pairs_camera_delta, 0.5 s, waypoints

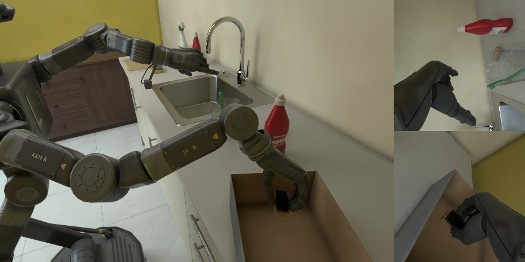R 196 159 558, 4 95 31, 100 -2 -8, 22, tips 15 28 124, 21 67 125, 4 64 125, -13 62 121, -28 63 109. L 21 -207 865, 57 11 82, -81 -8 57, 70, tips 15 12 123, 15 -101 125, 7 -44 74, -10 -40 66, -22 -39 59. Camera 541, -6 -85 -53

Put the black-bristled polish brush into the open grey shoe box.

R: position x=+5 y=+61 z=+38 rotation rx=+0.3 ry=+0.1 rz=+0.2 grip=-15 thumb thumb_x=-1 thumb_y=+12 thumb_z=-3 index index_x=+0 index_y=-4 index_z=-1 middle middle_x=+0 middle_y=-6 middle_z=-2 ring ring_x=+0 ring_y=-1 ring_z=+0 little little_x=+0 little_y=+0 little_z=+0 | L: position x=+0 y=+0 z=+0 grip=+1 thumb thumb_x=+0 thumb_y=+0 thumb_z=+0 index index_x=+0 index_y=-4 index_z=-1 middle middle_x=+0 middle_y=+0 middle_z=+0 ring ring_x=+0 ring_y=+0 ring_z=+0 little little_x=+0 little_y=+0 little_z=+0
